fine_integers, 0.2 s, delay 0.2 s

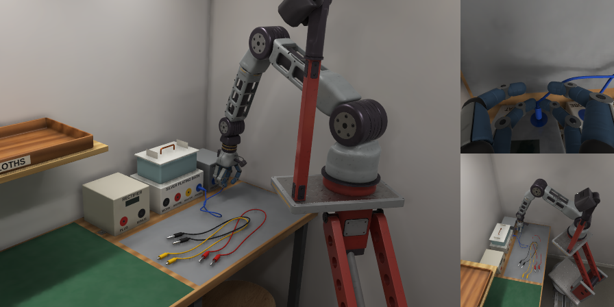R 677 262 49, 6 4 -100, -58 81 0, 30, tips 18 -23 131, 18 23 131, -18 9 144, -18 -8 144. Base. Camera -1076 689 861, 91 -23 -35, -23 -97 5
67745,26241,4863,-9396,29199,325,2969,1842,-2290,13062,1842,2279,13053,-1842,904,14437,-1842,-847,14446,0,0,0

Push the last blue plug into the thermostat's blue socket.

68432,26835,4864,-9390,29209,325,2945,1842,-2282,13063,1842,2235,13015,-1842,-816,13615,-1842,857,13609,6,-9,-3
